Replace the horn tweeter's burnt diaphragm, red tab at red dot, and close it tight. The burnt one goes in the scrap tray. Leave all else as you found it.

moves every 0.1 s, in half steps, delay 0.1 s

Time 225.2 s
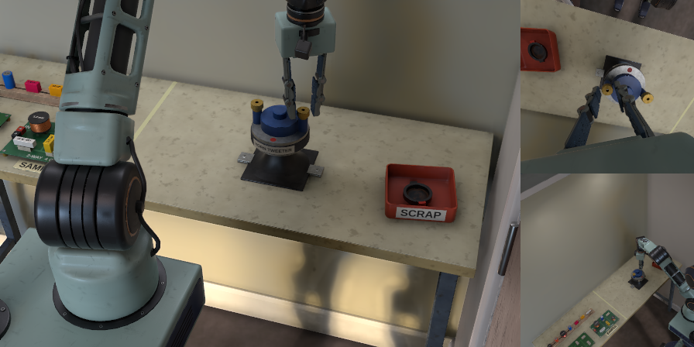C540 R516695535499600500402499482032e458585481

R498452498507470495500
R497452495514444490500
R490454484514430486500
R488458476513424482500
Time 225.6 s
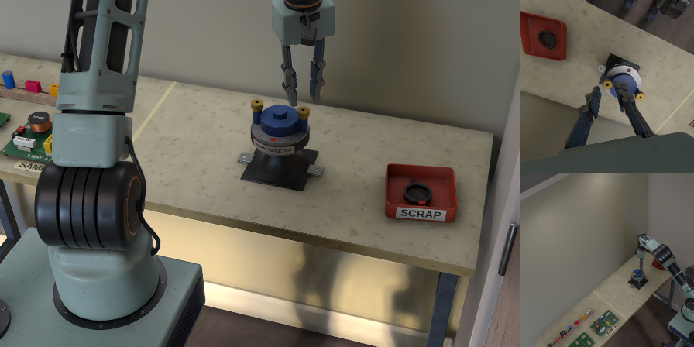C540 R515685534503600507411506455032e457575471

R481468467514422478500
R478478460512424476500
R475486455508424473500
R475490455507424471500
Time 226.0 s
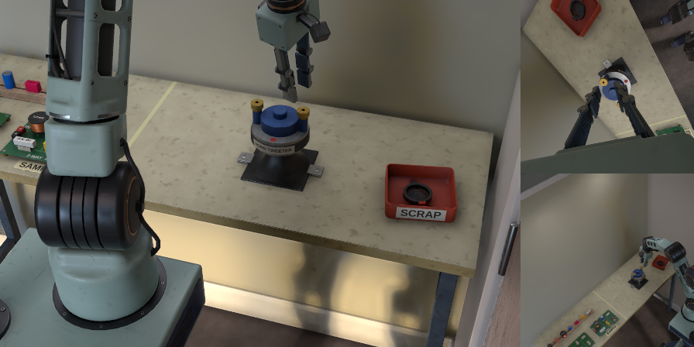C540 R511679527512597522452525416032e454564451

R476492458507430471500
R480492462505438470500
R484494471501454478500
R489496482501470484500
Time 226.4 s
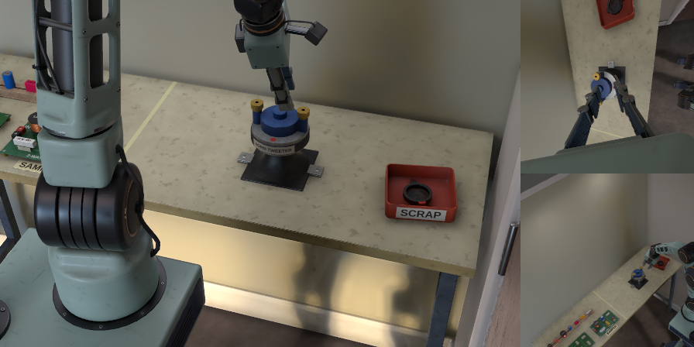C540 R507677519519592534500534406032e453559438

R495498491499486492500
hold
R500502500
hold
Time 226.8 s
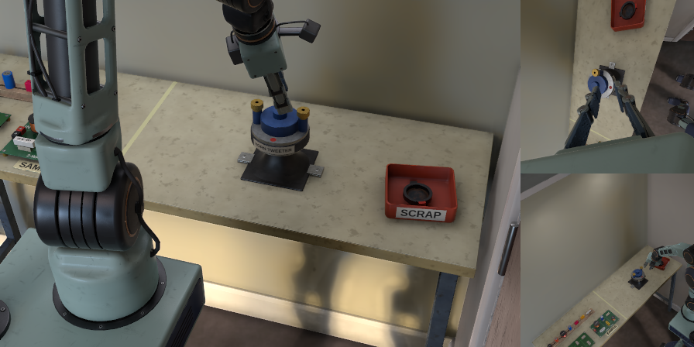C540 R505676516521591537516534407032e453558433

hold
hold
hold
hold
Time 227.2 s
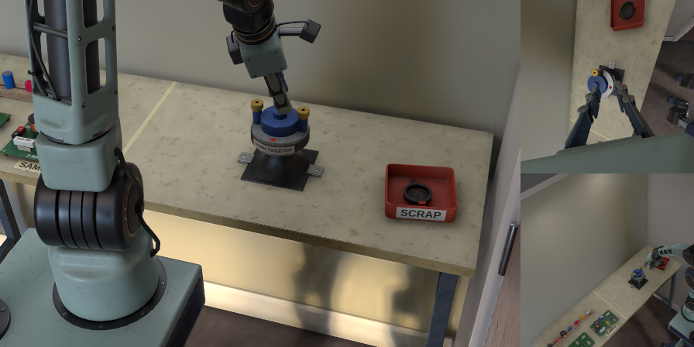C540 R505676516520591536515534407032e453558433

hold
hold
hold
hold
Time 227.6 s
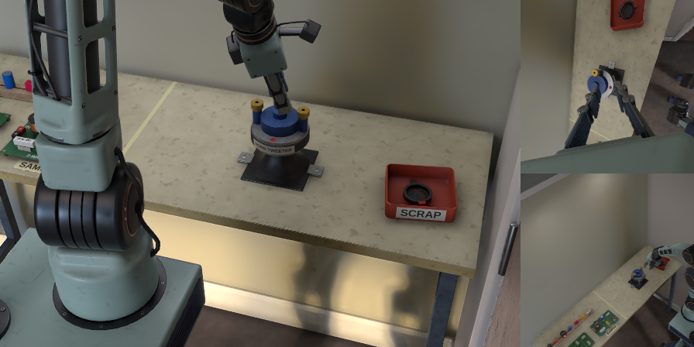C540 R505676516520591536515534407032e453558433

hold
hold
hold
hold
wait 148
done
